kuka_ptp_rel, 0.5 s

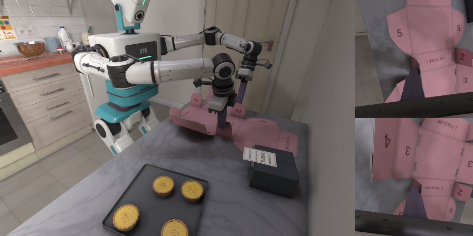R joints 91 12 -85 49 -78 85 -147, 603 -48 867, -2 30 -95, -6 95 30, 0. L joints 103 32 -110 65 -59 74 -149, 590 176 866, 2 -30 -95, 6 -95 30, 0. Torso joints 260. Base. Camera 811 -626 1242, -52 70 -50, 81 59 -1

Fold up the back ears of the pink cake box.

R: PTP_REL {A1 -6.30, A2 -1.69, A3 1.64, A4 -0.66, A5 3.00, A6 -8.85, A7 -1.98}
L: PTP_REL {A1 -7.73, A2 -0.87, A3 3.86, A4 0.00, A5 2.77, A6 -8.42, A7 -2.24}
